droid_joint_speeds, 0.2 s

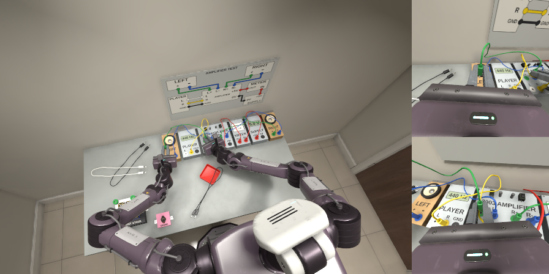R joints 43 15 -84 62 12 -33 -113, 659 11 894, 81 22 -54, 26 -97 0, 11. L joints 63 53 -117 91 34 -31 -98, 622 238 968, 92 -13 -36, -14 -99 0, 11. Torso joints 873. Base. Camera 96 163 2067, 44 -12 -89, -25 -97 0

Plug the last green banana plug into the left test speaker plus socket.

[-0.01, -0.03, -0.01, -0.06, 0.02, 0.03, 0.00, 1.00, 0.00, 0.00, 0.00, 0.00, 0.00, 0.00, 0.00, 1.00, 0.000, 0.000, 0.000, 0.00]
